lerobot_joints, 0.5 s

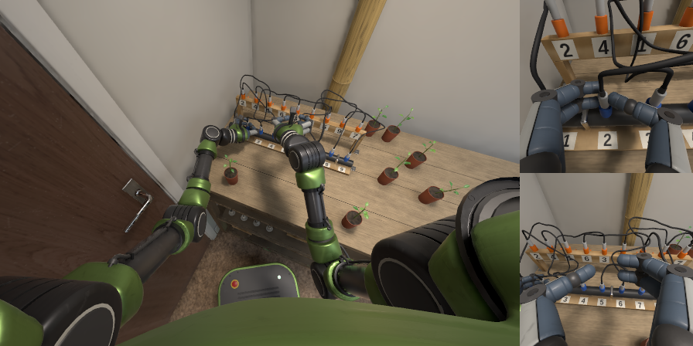R joints -9 -2 133 7 -58 92, 606 -201 1106, 85 -42 -31, -41 -91 8, 27, tips 0 -23 130, 12 22 130, -12 22 130. L joints -11 29 63 66 -63 18, 775 -51 936, 82 -46 -33, -53 -83 -16, 6, tips 0 10 126, 12 -12 133, -12 -15 132. Torso joints 620. Base. Camera 102 -10 1610, 50 -7 -86, -13 -99 0
{"right_j1.pos": -9.3, "right_j2.pos": -2.1, "right_j3.pos": 133.3, "right_j4.pos": 7.5, "right_j5.pos": -58.3, "right_j6.pos": 92.4, "right_grip.pos": 22, "right_thumb_x.pos": 0.0, "right_thumb_y.pos": -22.8, "right_thumb_z.pos": 129.6, "right_index_x.pos": 11.5, "right_index_y.pos": 21.6, "right_index_z.pos": 130.4, "right_middle_x.pos": -11.5, "right_middle_y.pos": 21.7, "right_middle_z.pos": 130.5, "left_j1.pos": -11.3, "left_j2.pos": 28.6, "left_j3.pos": 62.8, "left_j4.pos": 65.9, "left_j5.pos": -63.2, "left_j6.pos": 18.1, "left_grip.pos": 5, "left_thumb_x.pos": 0.0, "left_thumb_y.pos": 9.9, "left_thumb_z.pos": 126.0, "left_index_x.pos": 11.5, "left_index_y.pos": -12.3, "left_index_z.pos": 132.5, "left_middle_x.pos": -11.5, "left_middle_y.pos": -14.6, "left_middle_z.pos": 132.1, "t1.pos": 620.3, "forward.pos": 0.0, "left.pos": 0.0, "turn_left.pos": 0.0}

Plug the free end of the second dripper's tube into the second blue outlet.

{"right_j1.pos": -9.3, "right_j2.pos": -2.1, "right_j3.pos": 133.1, "right_j4.pos": 7.5, "right_j5.pos": -58.2, "right_j6.pos": 92.4, "right_grip.pos": 22, "right_thumb_x.pos": 0.0, "right_thumb_y.pos": -23.5, "right_thumb_z.pos": 129.5, "right_index_x.pos": 11.5, "right_index_y.pos": 21.3, "right_index_z.pos": 130.5, "right_middle_x.pos": -11.5, "right_middle_y.pos": 22.2, "right_middle_z.pos": 130.6, "left_j1.pos": -11.2, "left_j2.pos": 28.6, "left_j3.pos": 62.9, "left_j4.pos": 66.0, "left_j5.pos": -63.2, "left_j6.pos": 18.1, "left_grip.pos": 22, "left_thumb_x.pos": 0.0, "left_thumb_y.pos": 22.9, "left_thumb_z.pos": 128.6, "left_index_x.pos": 11.5, "left_index_y.pos": -22.9, "left_index_z.pos": 131.0, "left_middle_x.pos": -11.5, "left_middle_y.pos": -22.1, "left_middle_z.pos": 131.0, "t1.pos": 620.3, "forward.pos": 0.0, "left.pos": 0.0, "turn_left.pos": 0.0}
